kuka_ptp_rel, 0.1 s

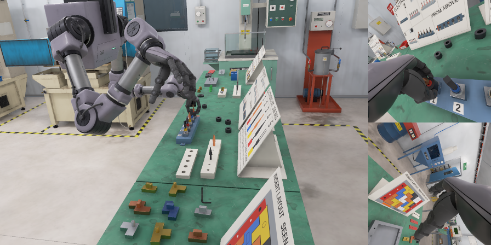R joints 25 32 122 -7 -104 -1, 483 -506 444, 3 -58 -82, 95 -23 19, 96, tips 15 -12 123, 26 105 124, 5 106 125, -16 106 122, -40 102 103. L joints -18 13 109 -15 -64 48, 371 391 64, 0 0 -100, -79 -62 0, 28, tips 15 -26 124, 23 -70 125, 5 -69 126, -11 -40 66, -27 -38 60. Torso joints 613. Base. Camera 670 -1210 666, -20 90 -38, 98 19 -6

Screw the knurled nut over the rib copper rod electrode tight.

L: PTP_REL {A1 -1.69, A2 4.46, A3 1.13, A4 8.84, A5 4.00, A6 -9.23}
L: GRIP(27.9)
